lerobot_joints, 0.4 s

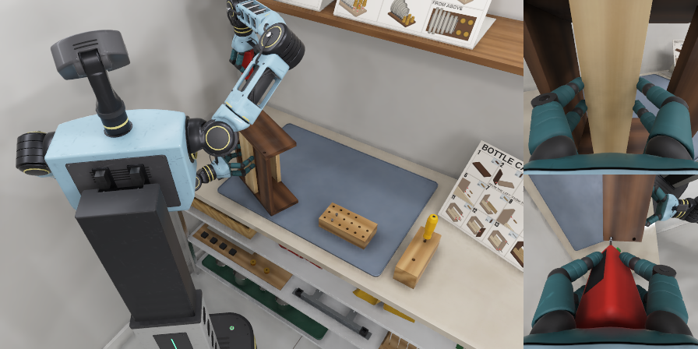R joints -36 136 37 87 -55 83 84, 507 -316 477, 3 -1 -100, -50 87 -2, 20, tips 20 -17 129, 19 18 129, -19 16 129, -19 -16 129. L joints 31 -5 -91 61 70 26 56, 386 -276 190, 46 -89 0, -89 -46 0, 62, tips 19 38 131, 19 -40 131, -19 -40 131, -19 39 131. Torso joints 926. Base. Camera -820 -357 1291, 71 2 -71, -5 -100 -8
{"right_j1.pos": -36.1, "right_j2.pos": 135.9, "right_j3.pos": 37.5, "right_j4.pos": 86.9, "right_j5.pos": -55.0, "right_j6.pos": 83.0, "right_j7.pos": 83.7, "right_grip.pos": 17, "right_thumb_x.pos": 19.8, "right_thumb_y.pos": -17.2, "right_thumb_z.pos": 128.9, "right_index_x.pos": 18.6, "right_index_y.pos": 18.5, "right_index_z.pos": 129.4, "right_middle_x.pos": -18.6, "right_middle_y.pos": 16.1, "right_middle_z.pos": 129.3, "right_ring_x.pos": -18.6, "right_ring_y.pos": -15.8, "right_ring_z.pos": 129.5, "left_j1.pos": 30.9, "left_j2.pos": -4.7, "left_j3.pos": -90.8, "left_j4.pos": 61.0, "left_j5.pos": 70.5, "left_j6.pos": 25.7, "left_j7.pos": 55.7, "left_grip.pos": 56, "left_thumb_x.pos": 18.9, "left_thumb_y.pos": 38.5, "left_thumb_z.pos": 130.5, "left_index_x.pos": 18.6, "left_index_y.pos": -40.2, "left_index_z.pos": 131.2, "left_middle_x.pos": -18.6, "left_middle_y.pos": -40.2, "left_middle_z.pos": 131.4, "left_ring_x.pos": -18.6, "left_ring_y.pos": 38.6, "left_ring_z.pos": 131.1, "t1.pos": 925.6, "forward.pos": 0.0, "left.pos": 0.0, "turn_left.pos": 0.0}

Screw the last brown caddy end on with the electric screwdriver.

{"right_j1.pos": -37.1, "right_j2.pos": 135.8, "right_j3.pos": 36.9, "right_j4.pos": 87.2, "right_j5.pos": -55.3, "right_j6.pos": 82.0, "right_j7.pos": 84.1, "right_grip.pos": 4, "right_thumb_x.pos": 18.8, "right_thumb_y.pos": 13.9, "right_thumb_z.pos": 110.5, "right_index_x.pos": 18.6, "right_index_y.pos": -26.9, "right_index_z.pos": 95.3, "right_middle_x.pos": -18.6, "right_middle_y.pos": -26.8, "right_middle_z.pos": 95.4, "right_ring_x.pos": -18.6, "right_ring_y.pos": 27.9, "right_ring_z.pos": 94.8, "left_j1.pos": 31.3, "left_j2.pos": -4.3, "left_j3.pos": -91.1, "left_j4.pos": 61.4, "left_j5.pos": 70.3, "left_j6.pos": 25.6, "left_j7.pos": 56.3, "left_grip.pos": 43, "left_thumb_x.pos": 18.7, "left_thumb_y.pos": -0.4, "left_thumb_z.pos": 117.2, "left_index_x.pos": 18.6, "left_index_y.pos": 17.4, "left_index_z.pos": 103.3, "left_middle_x.pos": -18.6, "left_middle_y.pos": 17.3, "left_middle_z.pos": 104.6, "left_ring_x.pos": -18.6, "left_ring_y.pos": -17.3, "left_ring_z.pos": 103.4, "t1.pos": 924.8, "forward.pos": -0.1, "left.pos": 0.0, "turn_left.pos": 0.0}
